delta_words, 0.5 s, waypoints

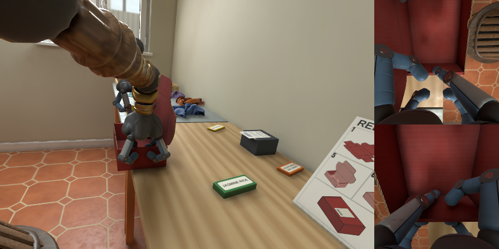R -119 357 640, -4 100 8, 90 7 -42, 16, tips 0 -2 180, 34 0 132, 0 34 132, -35 0 132. L -196 275 842, 6 98 -16, -43 -12 -89, 14, tips 0 0 179, 34 0 132, 0 -34 133, -33 0 133. Base. Camera 380, 3 31 95, 99 -10 0

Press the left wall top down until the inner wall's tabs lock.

R right 59 down 2 away 20 tipnear 1 close 3t500504498i500500500m500500500r501499501 L right 2 up 2 near 1 tipnear 2t500499499i500500500m500499500r499501499 B500500501
